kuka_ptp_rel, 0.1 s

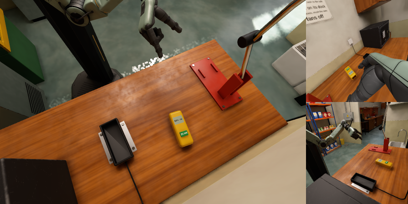R joints -106 34 93 -55 -98 121, 93 686 261, 18 77 -61, 95 -29 -10, 81, tips 20 -13 147, 20 121 150, 7 52 90, -13 48 80. Torso joints 728. Camera 517 755 695, -36 -11 -93, -30 95 1

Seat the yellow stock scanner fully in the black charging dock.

PTP_REL {A1 -0.01, A2 0.02, A3 0.22, A4 -0.03, A5 -0.15, A6 -0.20}
GRIP(81.0)
SET_torso({t1 -8.9})
